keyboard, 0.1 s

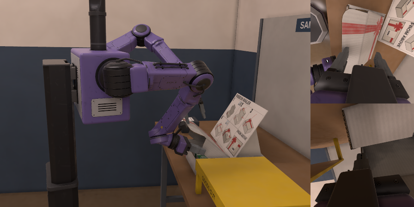R 215 495 1171, 93 36 10, -10 -3 99, 2. L 198 380 1293, 30 95 4, 95 -31 12, 70. Base. Camera 603, 0 24 97, 100 -2 0

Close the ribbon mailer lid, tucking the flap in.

R> x2 L> f7
